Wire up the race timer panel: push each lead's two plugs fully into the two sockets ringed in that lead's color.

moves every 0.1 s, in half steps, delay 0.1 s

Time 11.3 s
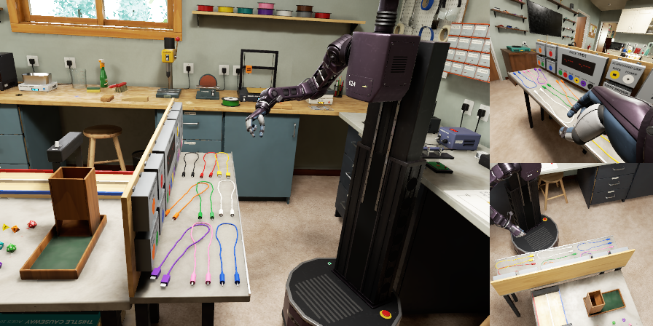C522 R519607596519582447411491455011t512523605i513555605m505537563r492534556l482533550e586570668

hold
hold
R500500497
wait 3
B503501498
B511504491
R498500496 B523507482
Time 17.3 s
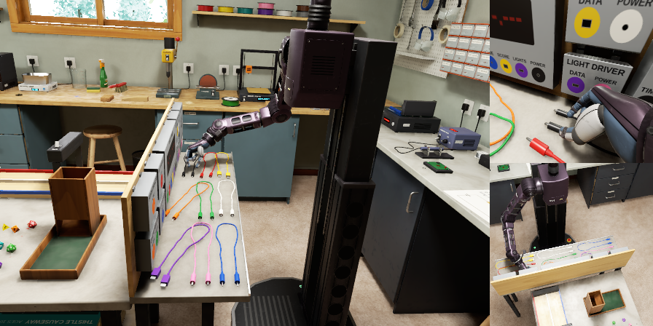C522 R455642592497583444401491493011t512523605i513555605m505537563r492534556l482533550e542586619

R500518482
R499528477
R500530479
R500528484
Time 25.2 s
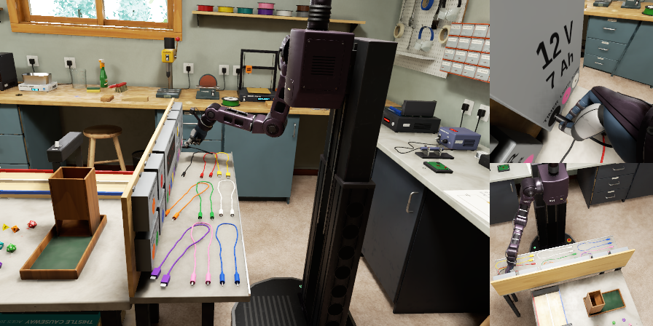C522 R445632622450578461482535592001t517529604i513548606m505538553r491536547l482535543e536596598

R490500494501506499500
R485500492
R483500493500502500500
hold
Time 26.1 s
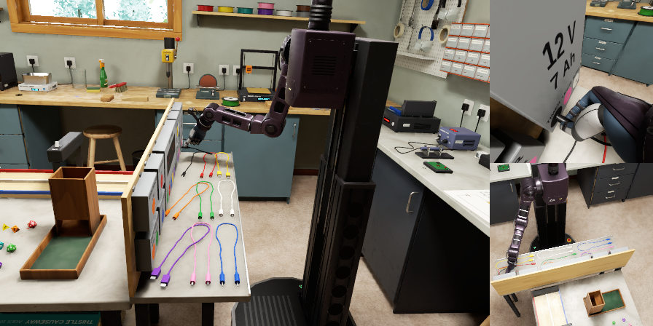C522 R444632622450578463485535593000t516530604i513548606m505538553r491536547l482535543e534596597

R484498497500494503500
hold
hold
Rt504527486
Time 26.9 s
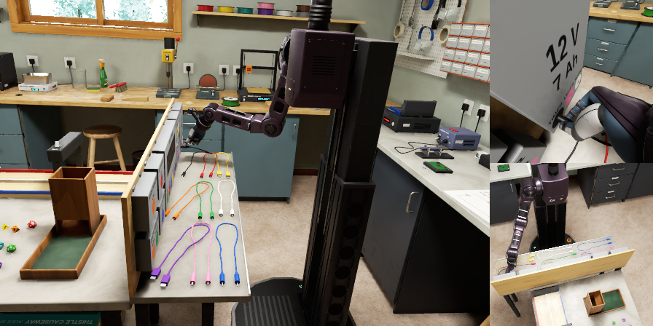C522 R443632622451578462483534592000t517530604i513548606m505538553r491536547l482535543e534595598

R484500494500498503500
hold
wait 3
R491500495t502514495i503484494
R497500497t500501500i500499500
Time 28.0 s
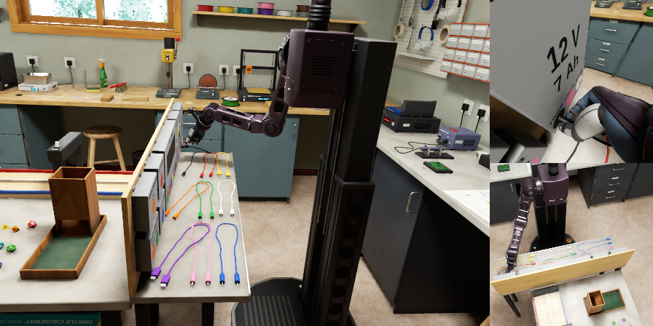C522 R442632622450577461481534592004t516528604i513552606m505538553r491536547l482535543e535595598

R520474504501494501500t497496500i500504499m500500504r500499504l500499503
R534466504504488504500m500497505r500498506l501498505
R552470493506480508500m500499505l501498503
R564482482509472511500i500499500m500500504l500500502
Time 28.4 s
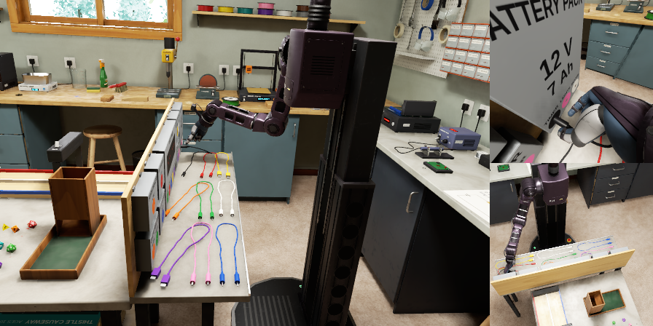C522 R446627623451577460477533592014t514521604i513558605m505537557r491535552l482534547e539595601

R559492472512466513500m500501503l500500501e589490523
R548500467512464513500r500500501l500500501
R529510464512466513500
R513518461511466515500m500500501
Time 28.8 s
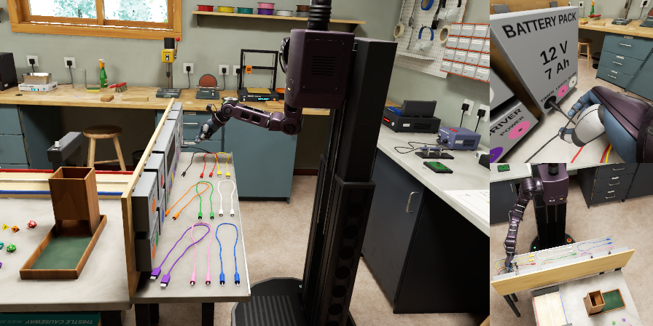C522 R458625618454577456456523587013t513522604i513558605m505536561r491534555l482533549e555594604

R499522459511464515500l501500501
R490524457512464513500
R486528458512466513500
R483530456512466513500
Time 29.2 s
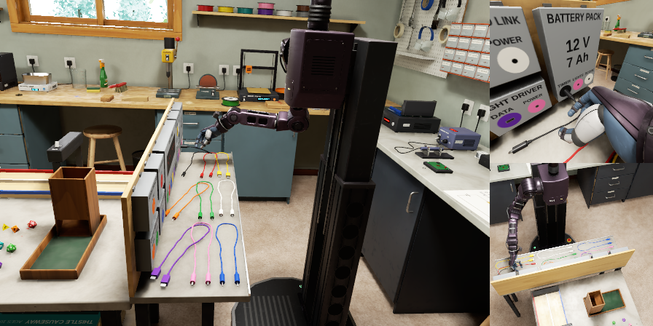C522 R459629611458576451434511575013t513522604i513558605m505536562r491534555l482533550e560592607

R483532453511466512500
R483536450512466513500
R486542450511468512500
R486544453509472511500
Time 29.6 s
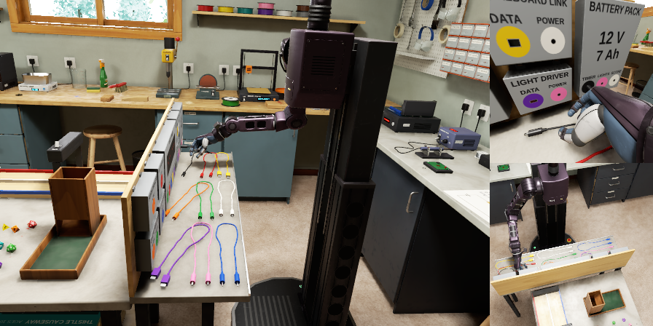C522 R455636601463577448418499557013t513522604i513558605m505536562r491534555l482533550e557590612

R489534464506480508500
R494524476503488505500
R498512487501494501500
R498504493
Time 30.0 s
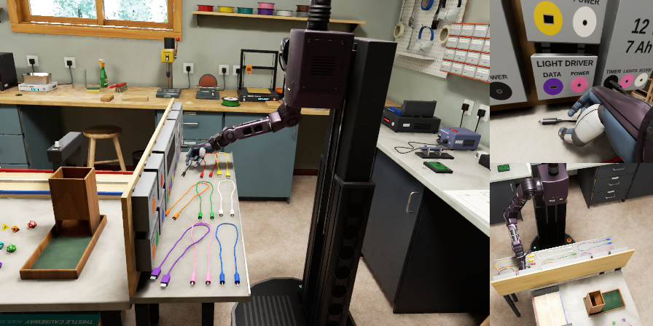C522 R453643594466577446411491544013t513522604i513558605m505536562r491534555l482533550e552589614

R498500496
R500500497500500500500
hold
hold
R494504492
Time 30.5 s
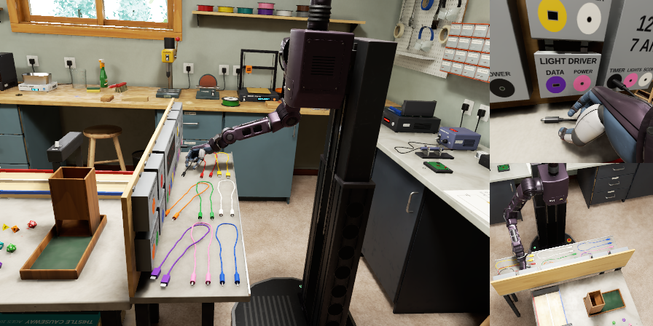C522 R453644593466577446410491543013t513522604i513558605m505536562r491534555l482533550e551589615

R488508484
R480512477500498500500
R477514474
R479516479
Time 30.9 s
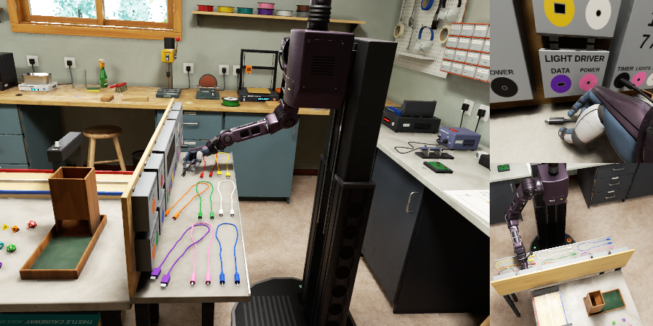C522 R450645590467577446410491542013t513522604i513558605m505536562r491534555l482533550e549590613

R483518483
R488518487
R492514491
R497510495
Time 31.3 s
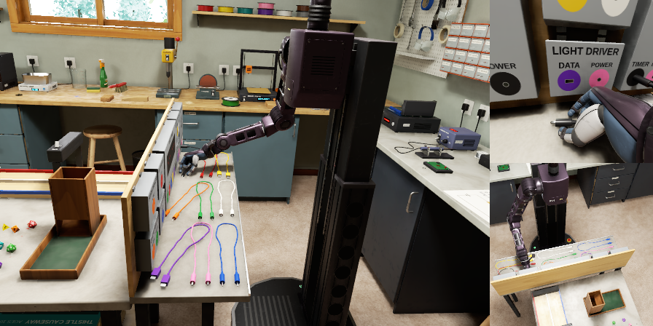C522 R447649587467577445410491542013t514522604i513558605m505536562r491534555l482533550e544592610

R498508496t497499501
hold
Rt495498501
Rt494498501
R498510496t496503500i500496500
R497514497t497504500
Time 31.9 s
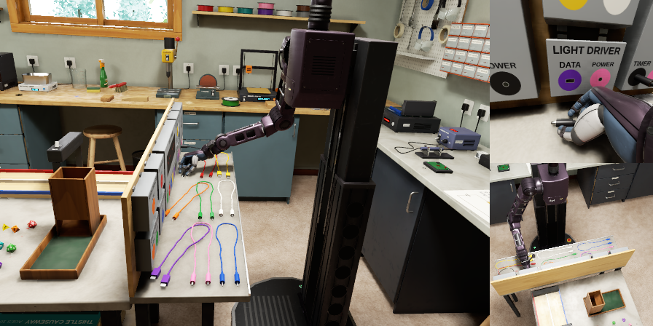C522 R447649587467577445410491542012t516523604i513558605m505536562r491534555l482533550e543592609

R497516497t497504500i500495500
Rt496504500i501495500
R500514497t495504500i500495500
Rt495505500i501495500
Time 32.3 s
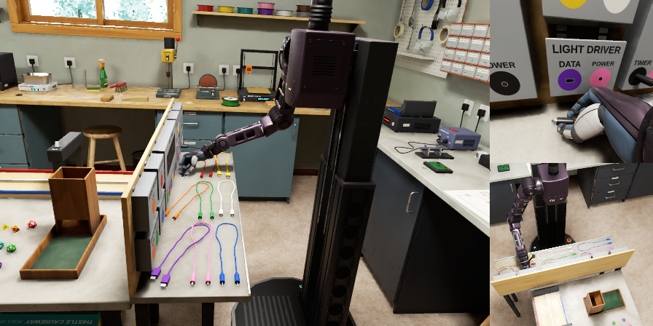C522 R447649587466577445410491542007t518526605i513553605m505536562r491534555l482533550e542592610

R501510499t494506500i500494500
R503500500t494502499i500496499
R504486504t495510496i501489496m500500499l500500499
R512470508501502499500t498518492i504481491m500500497r500500497l500500498
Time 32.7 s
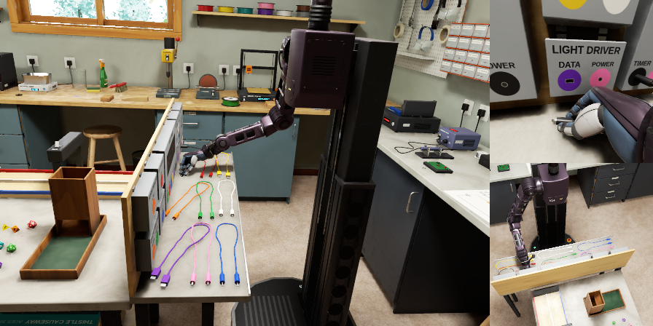C522 R447649587466577445410491542004t517528606i513551606m505536562r491534555l482533550e543592610

R527456503497510497500t502522491i504480491
R550456491494520495500t502514495i499488495m500500497l501500498
R567456482493528493500t505512496m500500497r500500498l501500498
R577458480491532492500t506515495r500500498
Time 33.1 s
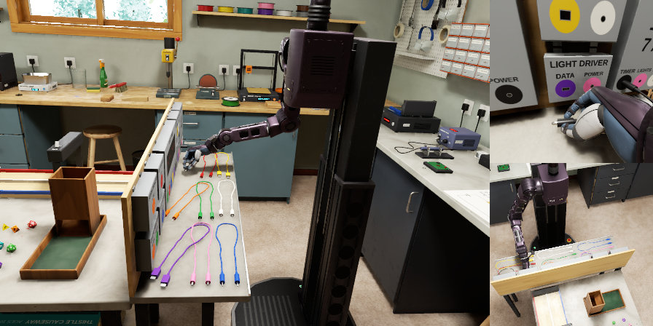C522 R452642588465577446413494548001t513529604i515548605m505537559r491534553l482533548e552593606

R575460481491532492500t503518493i502486494m500500497r500500498l500500498e586502430
R568466483493528493500t501520492i503484493r500500498l500500498e574490456
R552472487493522496500t500521491i504481492m500500497r500500498e554488476
R533482490494514498500t500522490i504479490r500501498l500501498e536492484
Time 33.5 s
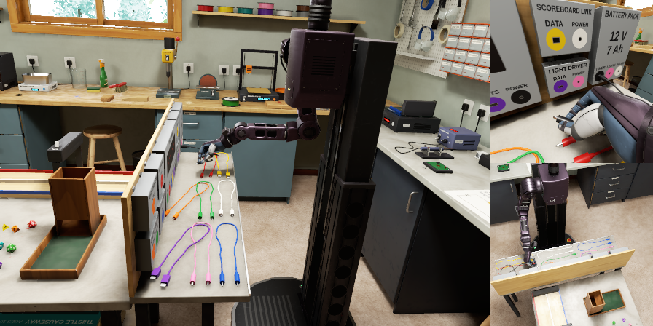C522 R466634585458576450425501566000t518530604i513549605m506537556r492534550l482533546e570595591

R518490492497508497500t499519492i503482492m500500498r500501498e518496492
Rt498511496i502488496m500501498e507498498
Rt498509497i499490496r500501498l500501499
Rt500509497i496489495
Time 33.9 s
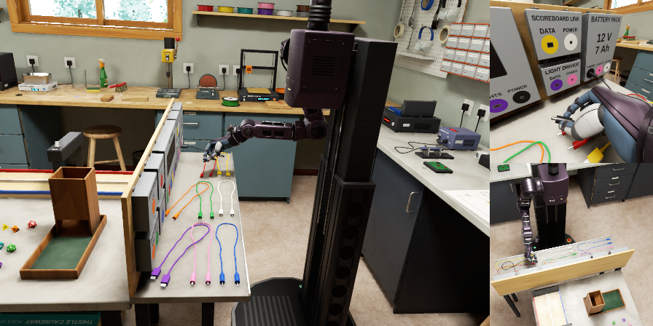C522 R471631584455575451430504571001t517530604i519549606m506537553r492535548l482534544e575593589

Rt502509497i500489496r500501499
Rt501510497i501490497
hold
hold
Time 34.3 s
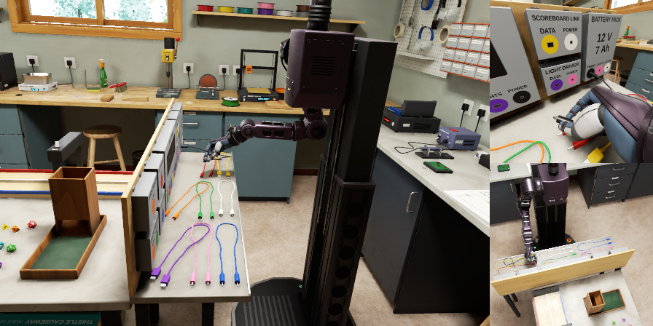C522 R471631584456575451430504571002t518529604i513549605m506538552r492536547l482535543e575593589

R497500497
hold
hold
hold
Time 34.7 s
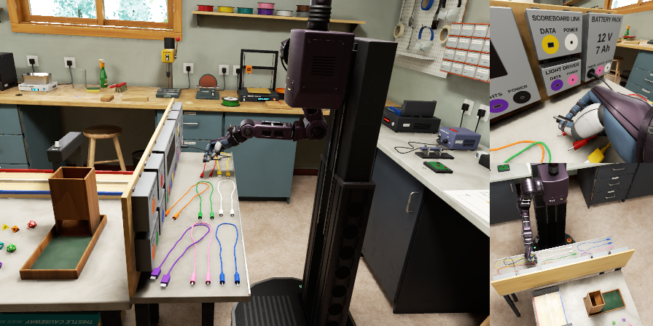C522 R471631584456575451430504571001t518530604i513550606m506538552r492536547l482535543e575594589

B500502500
B500510500
B500523500
B500537500
B500549500
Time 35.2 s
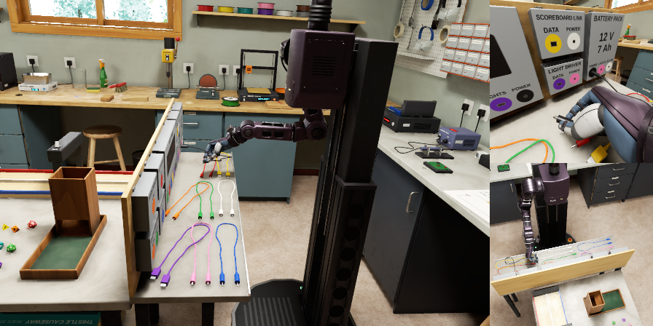C522 R471632580456575451430505571001t518530604i513550606m506538552r492536547l482535543e575594584

B500558500
B500561499
B500559499
R499502504 B501555500
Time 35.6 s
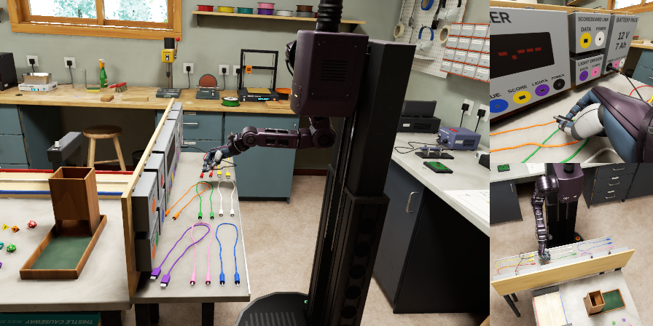C522 R473631555456575451430504571001t518530604i513550606m506538552r492536547l482535543e577594561

B501547500
B500535500
B500522500
hold
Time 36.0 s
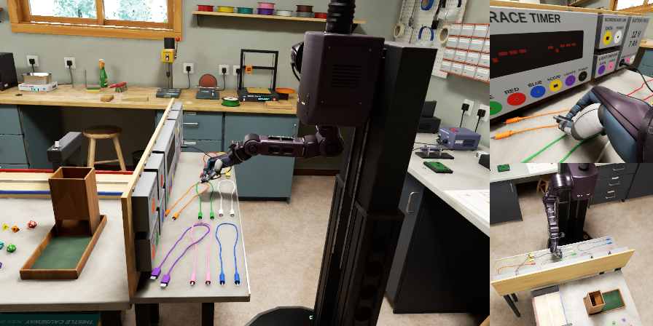C522 R475631535455575452430504571001t518530604i513550606m506538552r492536547l482535543e579593541

hold
hold
hold
hold
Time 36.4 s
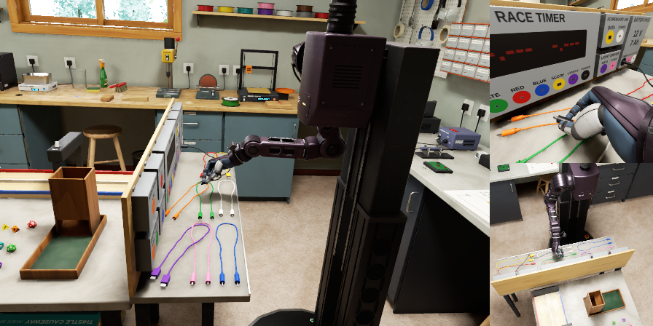C522 R475632534455575451430505571001t518530604i513550606m506538552r492536547l482535543e579593539

R499498501499504499500
R494500516497510497500e493502505
R489500533494520495500e486504509
R483500546493528493500e479504511
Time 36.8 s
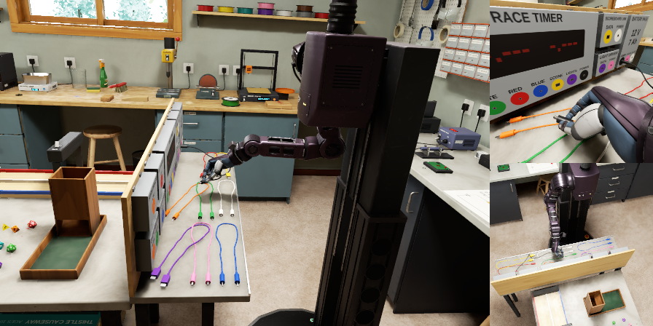C522 R475631535455575452432506573001t518530604i513550606m506538552r492536547l482535543e578594539

R480500552491534492500e474504514
R479498556490536491500e469504523
R481500558490538491500e468504530
R479498559490538491500t499508497i502489496e464506522
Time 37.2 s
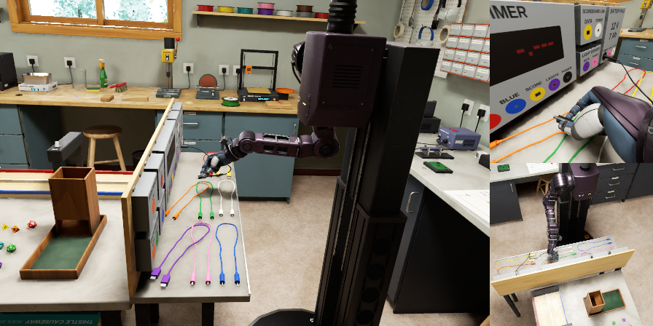C522 R471631546449575457449514585001t518530604i513550606m506538552r492536547l482535543e574594542

R479498559490536491500e461508505
R479498556490536491500e457510494
R479498554490536491500
R477500550490536491500
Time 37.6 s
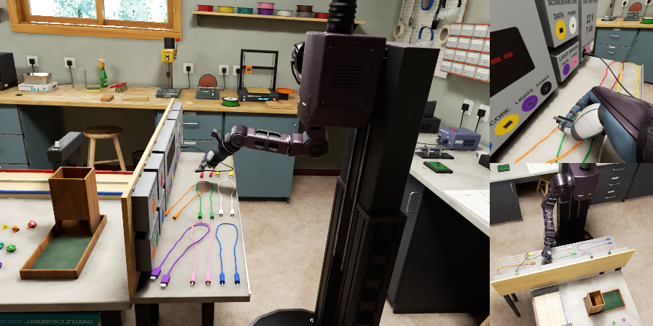C522 R467631558443575465473524593002t518529604i513549605m506538552r492536547l482535543e566596545

R471502536491536492500e442510494
R463504518492534491500t499510497e438506498
R458504503494526492500e436504494
R457502491496518496500e443504486
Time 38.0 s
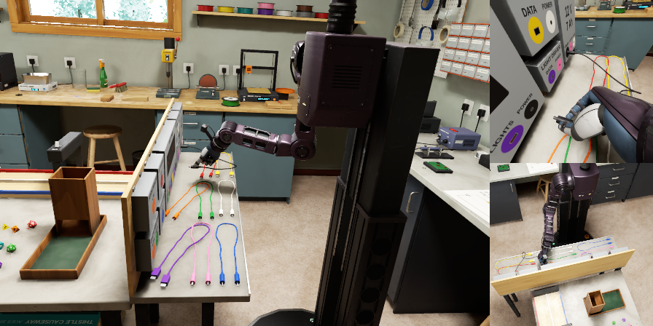C522 R461632566440576474498531595002t518529604i513549605m506538552r492536547l482535543e555598543

R462502488497510497500
R473500492
R484500497
hold
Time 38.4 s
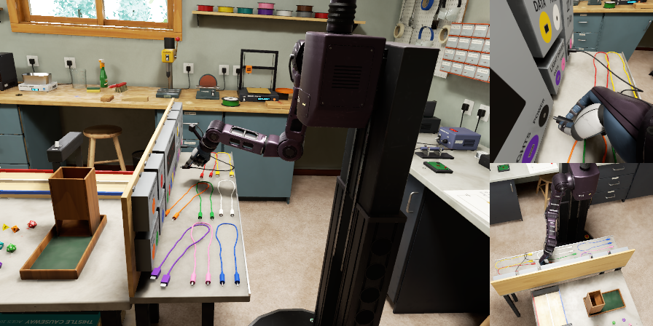C522 R454632565440577477507534594002t518529604i513549605m506538552r492536547l482535543e546598541

hold
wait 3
R500498500
hold
hold
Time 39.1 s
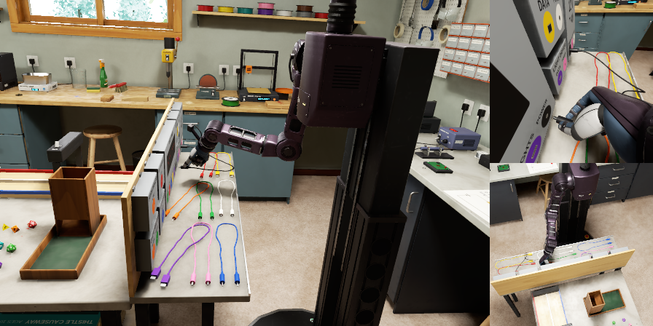C522 R453632565440577477507534594002t518529604i513549605m506538552r492536547l482535543e545598541

hold
R500500500500496503500
R499500501500490506500
R496500504501482508500
R493500507499478510500
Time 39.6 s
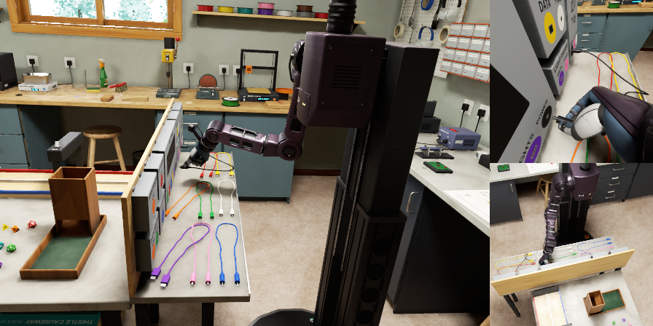C522 R453632565440576475504534594002t518529604i513549605m506538552r492536547l482535543e546598542

R495502506499480510500
R497502503499486507500
R497500500499492504500
hold
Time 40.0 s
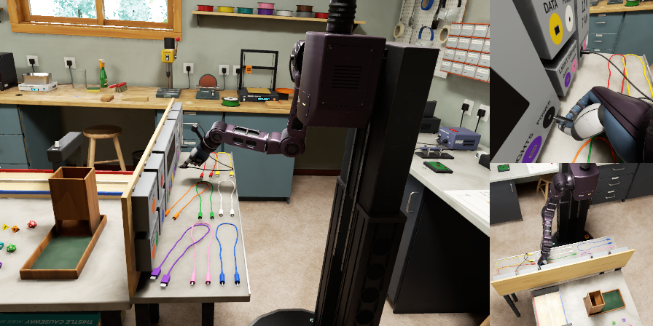C522 R452633567439572467490534594002t518529604i513549605m506538552r492536547l482535543e548597547

hold
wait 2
R498498496500498500500
R496498496
R493498496500498500500
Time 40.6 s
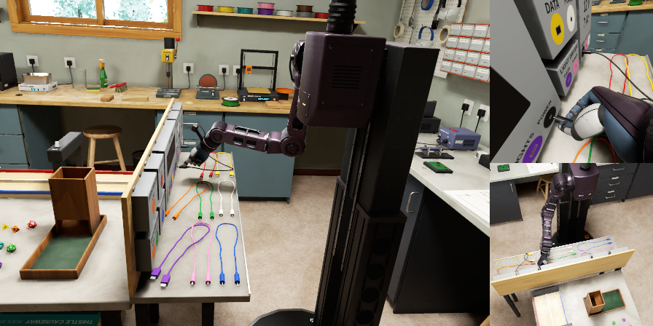C522 R451632566439571466487534593002t518529604i513549605m506538552r492536547l482535543e549597548

R493500496
R494500498501502499500
R494498498501504499500
R496498496501506499500
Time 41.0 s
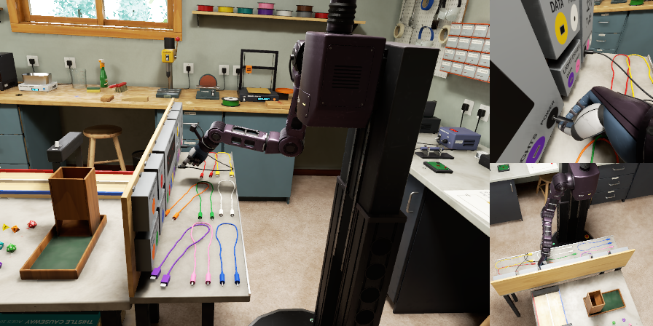C522 R450633566439572466488534593002t518529604i513549605m506538552r492536547l482535543e547597548

R494498495500506497500
R496498496500506497500t500511496i502487495
Rt501514495i503485494
Rt501516494i503483493
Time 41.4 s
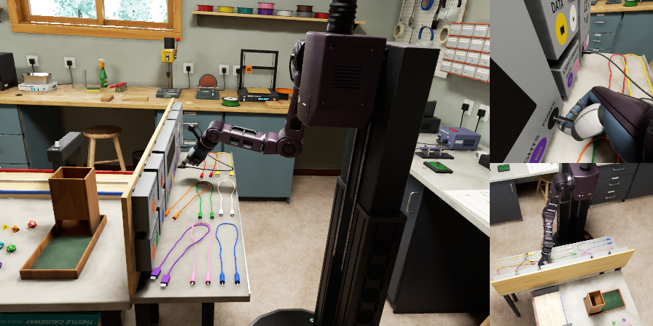C522 R450632566439573468492534594001t517529604i513549605m506538552r492536547l482535543e545597546

Rt502518493i504481491
Rt502520492i504479490
Rt502521491i505478490
Rt501522491i504479490
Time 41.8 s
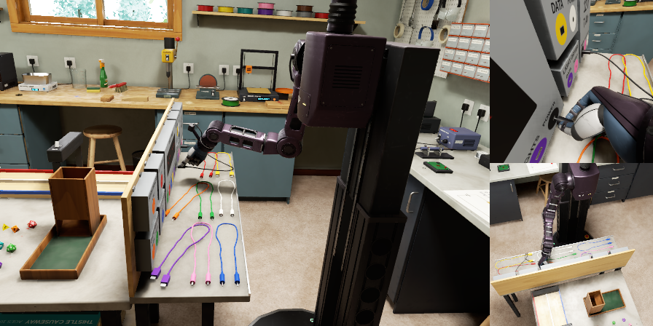C522 R450632566439573468492534594001t518530604i513548605m506538552r492536547l482535543e545597546

R499500499500496503500
R506502500500492503500
R507500501500490503500
R507498501t500518493i503482492
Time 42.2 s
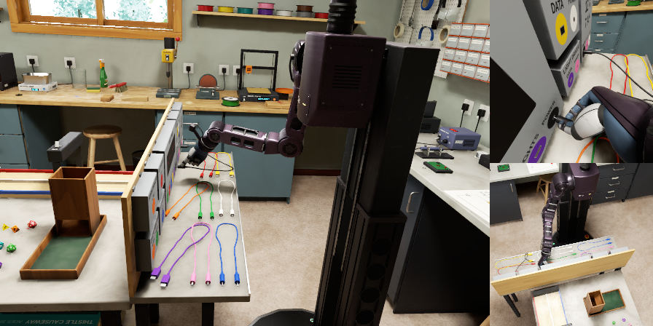C522 R450632566439572466489534593000t519530604i514548605m506538552r492536547l482535543e546597547

Rt499510496i502488495
R498498496t498508497i501491496
R496500496
R493500496500504500500
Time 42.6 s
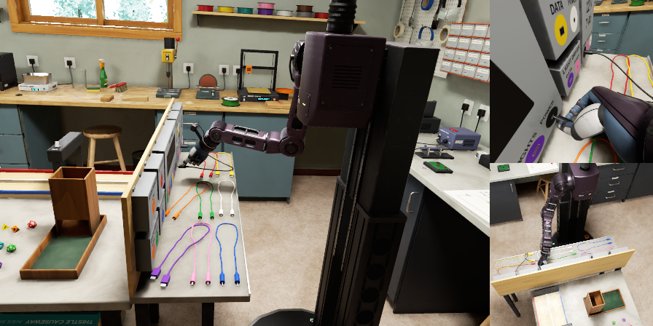C522 R450632566440572465487534593001t519529604i513548605m506538552r492536547l482535543e548597548

R494498498501506499500
R494498498500508497500
R496498496500506497500
Rt499511497i502488496
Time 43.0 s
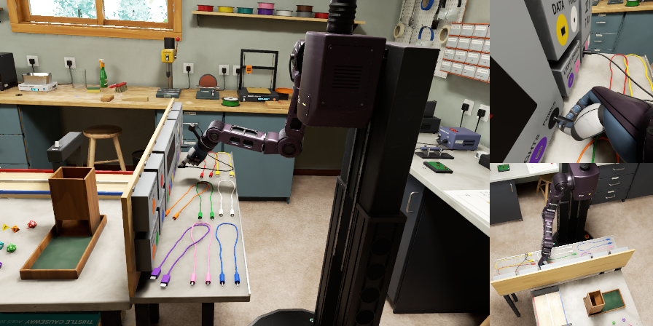C522 R450632566439573468491534594001t518529604i513549605m506538552r492536547l482535543e546597546

Rt500514496i503486495
Rt500516494i503484493
Rt501519493i503481492
Rt501521491i503479490
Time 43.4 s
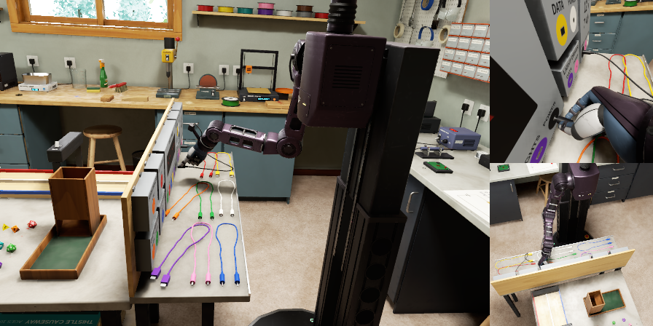C522 R450632566439573468492534594001t518530604i514548605m506538552r492536547l482535543e545597546

hold
Ri503479490
R493500499501498501500t501521491i504479490
R490502499500496503500
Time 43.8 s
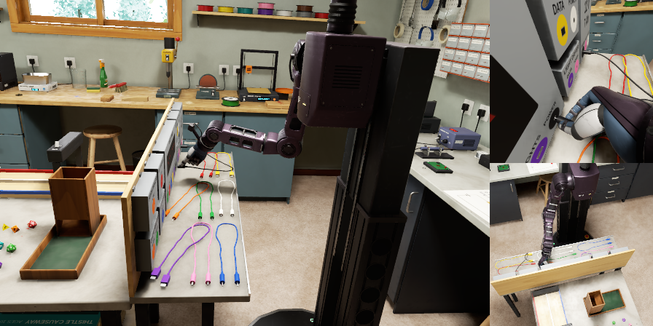C522 R450632566439573468492534594000t518530604i514548605m506538552r492536547l482535543e545597546

R489500498
R491500498
hold
hold
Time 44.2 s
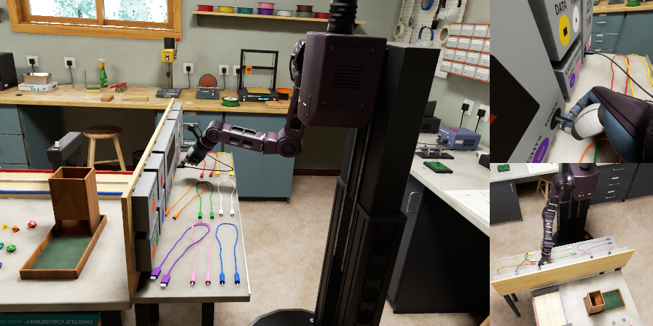C522 R449632566439572467490534593000t518530604i513548605m506538552r492536547l482535543e545597546

hold
R497500497t501511496i502489496
Rt500499500i500499500
R499500499t500498500i500502500
Rt500496500i500504500
Rt499494500i500506500m500500502r500500501l500500501
R503500497t497494500i500506500m500497504r500497503l500500503
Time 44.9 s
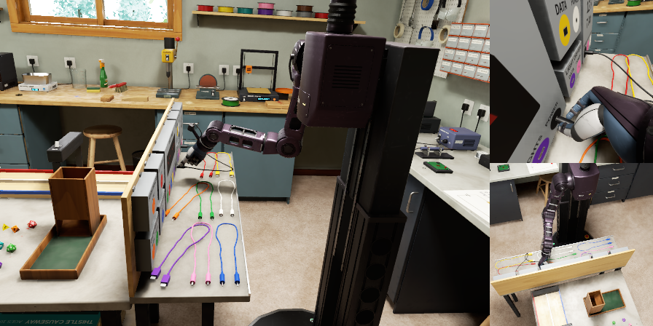C522 R449632566439572467490534593005t517527604i513551605m506538552r492536547l482535543e545597546

R510502498t496496500i499504500m500499506r500498505l500499503e509498508
R518506500501502499500t497499500m500500505r500499503l501498505
R521508503t498500500m500501505r500500502l500499503
R521508500m500500502r500501503
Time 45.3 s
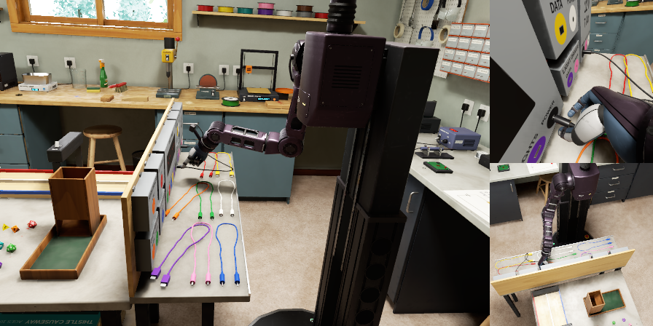C522 R451633566439573468491534594012t514522604i513556605m506536559r492534551l482533547e547597547

R513504498500502500500m500500502l500500501
Rm499500502r500501503l501499502
Rr500500502
hold
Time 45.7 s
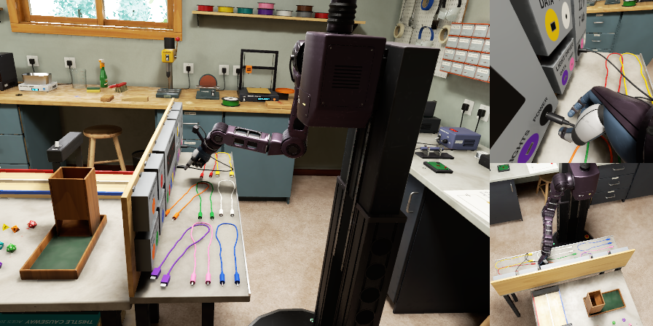C522 R453634566439573468492534594012t513522605i512557605m505536562r492534555l482533550e549597546

hold
R501498499t499505500i500496500
R501496496
Rt500505500i501495500
Rt500505500i500495500
R501500499t500504500i500495500
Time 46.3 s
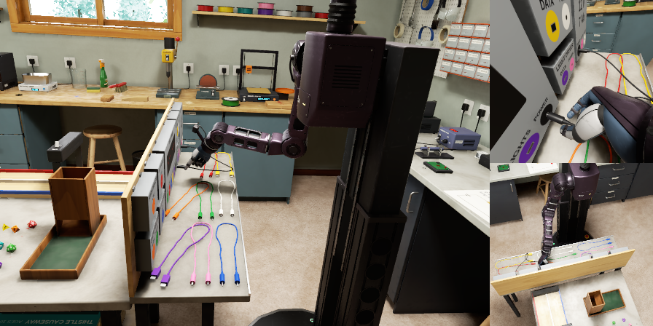C522 R453633566439573468491534594006t512527605i513553605m505536562r492534555l482533550e549597546

Rt500505500i500495500
Rt500505500i501495500
Rt500505500i501495500
Rt500502499i500497499
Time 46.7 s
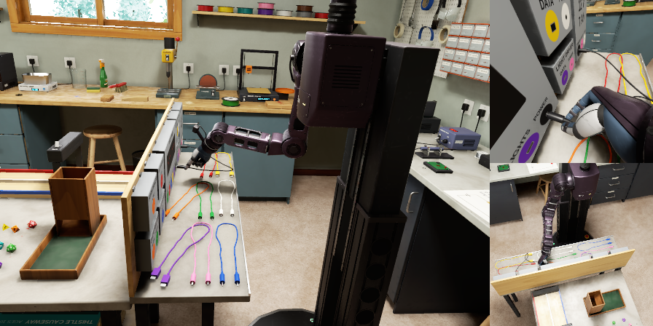C522 R453633566439573468491534594000t513531605i513548606m505536562r492534555l482533550e550597546

Rt501508497i501491497m500500499r500500499l500500499
R499498499t501513495i502486495m501500497r500500497l500500498
R496496499t501514495l501500498
R493496499m500500497l501500498
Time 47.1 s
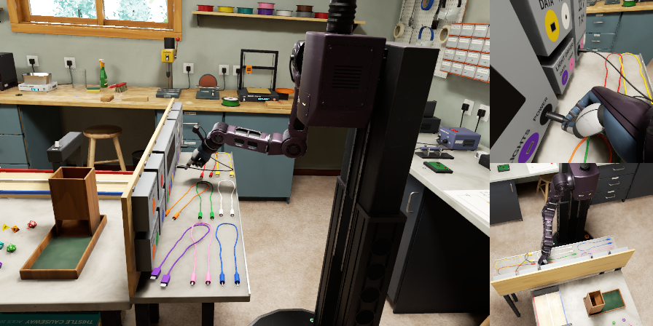C522 R453633566439573468492534594000t513532604i514546606m505536561r492534554l482533549e550597546

R491496498t502514495i503486494m500500497r500500498l501500498
R490496496t502515495i503484494r500500498l500500498
R488498495t503516494i503483493m500500497r500500498l500500498
Rr500500498l500500498
